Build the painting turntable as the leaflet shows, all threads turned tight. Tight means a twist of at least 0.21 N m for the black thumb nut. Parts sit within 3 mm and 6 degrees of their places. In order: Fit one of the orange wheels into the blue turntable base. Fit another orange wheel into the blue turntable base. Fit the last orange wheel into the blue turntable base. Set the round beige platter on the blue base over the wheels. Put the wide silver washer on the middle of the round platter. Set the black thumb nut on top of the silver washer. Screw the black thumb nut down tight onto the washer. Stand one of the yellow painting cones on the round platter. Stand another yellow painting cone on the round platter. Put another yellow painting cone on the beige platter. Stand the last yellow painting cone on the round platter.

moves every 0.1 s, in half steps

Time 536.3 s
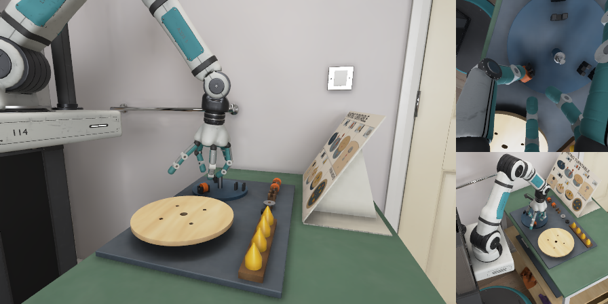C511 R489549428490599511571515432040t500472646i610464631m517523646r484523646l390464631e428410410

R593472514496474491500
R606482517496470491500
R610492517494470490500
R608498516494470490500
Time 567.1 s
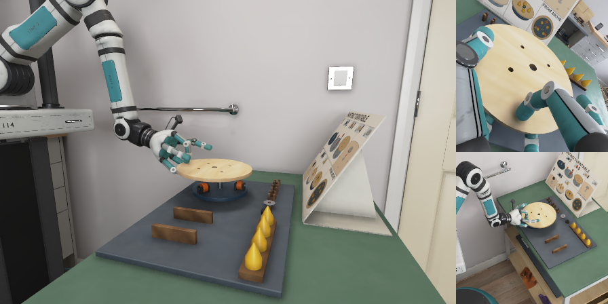C511 R477541432590534472461529413117t500417647i483505613m547564647r477529651l464489651e395421448

R514496564
R509500544
R506504526
R501502510
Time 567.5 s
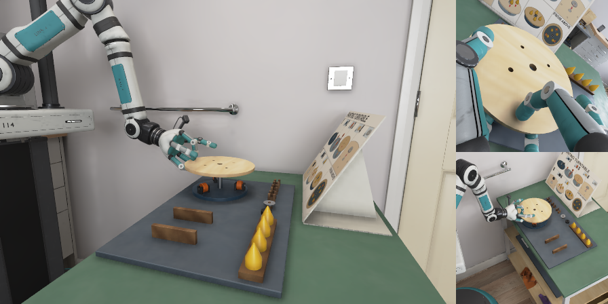C511 R480542443590534472461529413117t500417647i483505613m547564647r477529651l464489651e395423456

hold
hold
R494504499499498495500
R494514499498498492500
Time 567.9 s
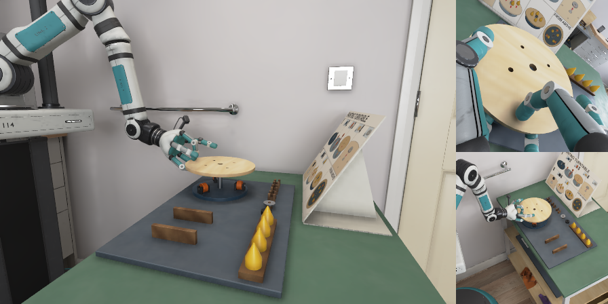C511 R480543443590533472462529412117t500417647i483505613m547564647r477529651l464489651e396424456

R496520500
R497522501
R496522500
R497520498
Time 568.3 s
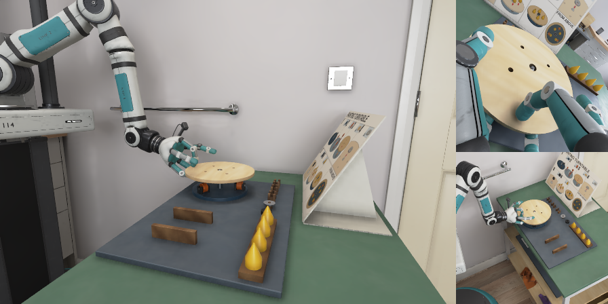C511 R479548443591531472463530412117t500417647i483505613m547564647r477529651l464489651e400429457

R498508499
hold
hold
R497504498
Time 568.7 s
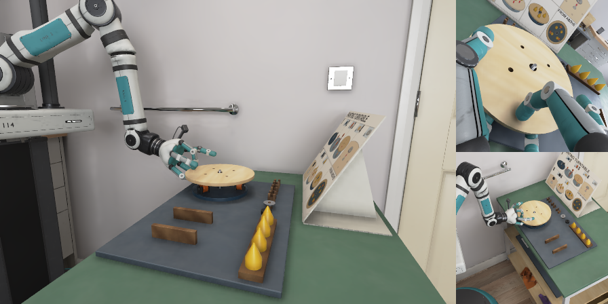C511 R479549443591531472463530412117t500417647i483505613m547564647r477529651l464489651e401430457

R498510499
R498514499
R498512499
R497508498
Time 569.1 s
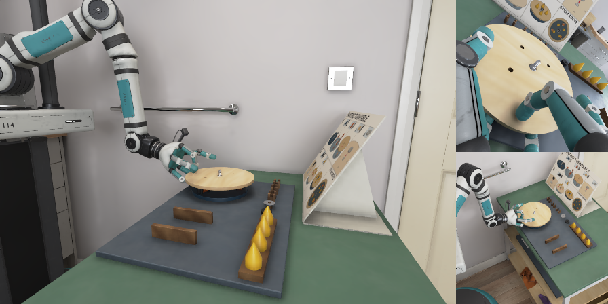C511 R479553443591531472463530412117t500417647i483505613m547564647r477529651l464489651e403433457

hold
hold
hold
Ri500501499r494508500l491497500
